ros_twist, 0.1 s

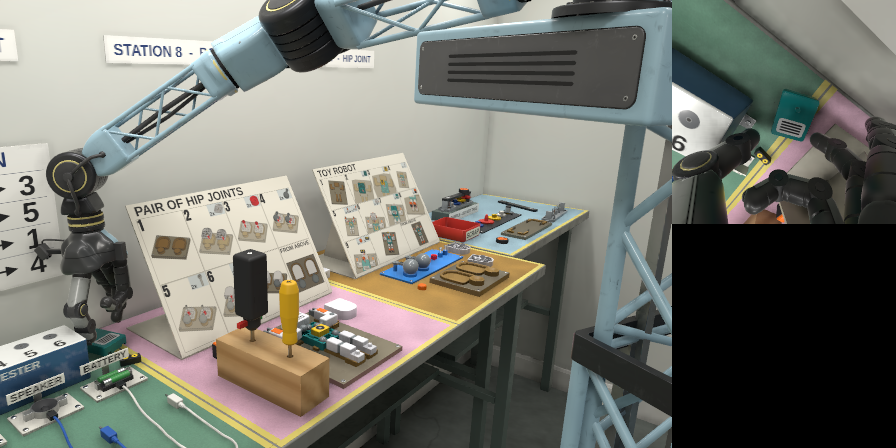R 640 585 59, -5 -4 -100, 83 -55 -2, 67, tips 0 -45 176, 30 110 169, 0 46 178, -30 -25 119. Camera -384 599 510, 87 -42 -27, -43 -90 1

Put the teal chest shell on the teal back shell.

twist: {linear: {x: 0.000, y: 0.000, z: 0.000}, angular: {x: 0.00, y: 0.00, z: 0.00}}
gripper: {position: 0.072}
thumb: {thumb_x: 0.000, thumb_y: 0.000, thumb_z: 0.000}
index: {index_x: 0.000, index_y: 0.000, index_z: 0.000}
middle: {middle_x: 0.000, middle_y: 0.000, middle_z: 0.000}
ring: {ring_x: 0.000, ring_y: 0.000, ring_z: 0.000}
